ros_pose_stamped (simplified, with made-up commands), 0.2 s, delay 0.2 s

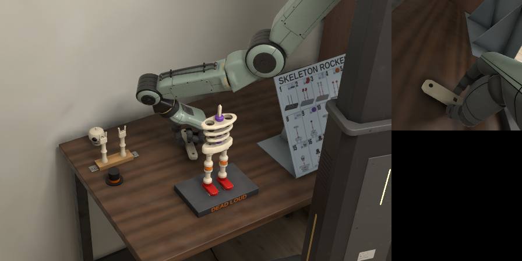R 348 320 29, 10 0 -100, -7 -100 0, 9, tips 20 38 148, 20 79 150, 8 52 85, -13 49 75. Base. Camera -1129 777 1216, 76 -25 -60, -28 -96 3
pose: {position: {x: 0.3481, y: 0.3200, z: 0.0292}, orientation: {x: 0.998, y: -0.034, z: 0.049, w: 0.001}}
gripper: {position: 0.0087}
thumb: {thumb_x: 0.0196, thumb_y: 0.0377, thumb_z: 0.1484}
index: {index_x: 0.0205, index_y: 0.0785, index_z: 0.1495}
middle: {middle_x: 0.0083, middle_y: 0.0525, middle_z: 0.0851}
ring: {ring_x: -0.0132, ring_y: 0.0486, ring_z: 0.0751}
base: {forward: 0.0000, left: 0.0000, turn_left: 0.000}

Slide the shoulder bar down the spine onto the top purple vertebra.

pose: {position: {x: 0.3480, y: 0.3232, z: 0.0819}, orientation: {x: 0.995, y: 0.077, z: 0.062, w: -0.009}}
gripper: {position: 0.0000}
thumb: {thumb_x: 0.0203, thumb_y: 0.0440, thumb_z: 0.1468}
index: {index_x: 0.0213, index_y: 0.0727, index_z: 0.1481}
middle: {middle_x: 0.0083, middle_y: 0.0525, middle_z: 0.0796}
ring: {ring_x: -0.0132, ring_y: 0.0492, ring_z: 0.0711}
base: {forward: 0.0002, left: 0.0000, turn_left: 0.000}
